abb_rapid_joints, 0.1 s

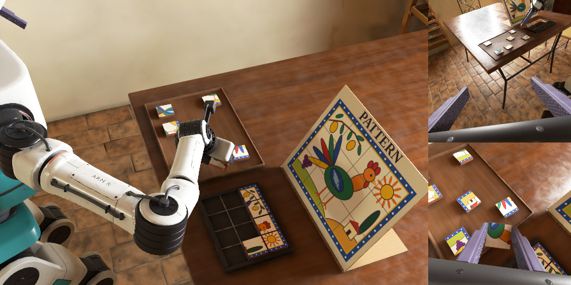R joints 81 75 -97 117 -116 45 29, 508 -300 85, 52 21 -83, 37 -93 0, 49. L joints -42 39 74 128 -61 92 -51, 274 363 238, 52 -66 -55, -79 -61 -2, 128. Torso joints 316. Camera -107 -948 1066, 47 51 -72, 74 -67 0
T_ROB_R: MoveAbsJ [80.8,75.3,-97.3,116.5,-115.6,45.4,28.7], vmax, fine, tool0;
T_ROB_R: g_MoveTo 48.9;
T_ROB_L: MoveAbsJ [-42.0,39.2,74.0,127.6,-60.9,91.7,-50.7], vmax, fine, tool0;
T_ROB_L: g_MoveTo 128.0;
Set_torso [315.6];

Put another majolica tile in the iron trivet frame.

T_ROB_R: MoveAbsJ [80.9,82.4,-97.3,111.5,-95.6,41.7,-3.3], vmax, fine, tool0;
T_ROB_R: g_MoveTo 39.9;
T_ROB_L: MoveAbsJ [-42.1,39.2,74.0,127.6,-61.0,91.6,-50.7], vmax, fine, tool0;
